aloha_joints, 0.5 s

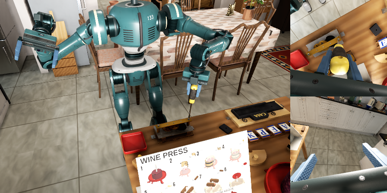R joints -1 60 50 132 -121 87 -5, 402 -468 474, 90 -17 -41, 3 -90 43, 110. L joints 79 35 -75 94 82 -100 16, 490 160 249, 0 1 -100, 64 77 1, 32. Torso joints 439. Base. Camera 1154 -261 816, -76 21 -61, 28 96 -1
[1.383, 0.617, -1.301, 1.635, 1.423, -1.752, 0.285, 0.30, -0.020, 1.053, 0.874, 2.309, -2.107, 1.519, -0.093, 1.00, 0.439, 0.000, 0.000, 0.000]

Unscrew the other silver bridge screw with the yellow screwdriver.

[1.416, 0.641, -1.351, 1.669, 1.439, -1.707, -0.814, 0.00, -0.020, 1.052, 0.874, 2.309, -2.108, 1.519, -0.094, 1.00, 0.439, 0.000, 0.000, 0.000]
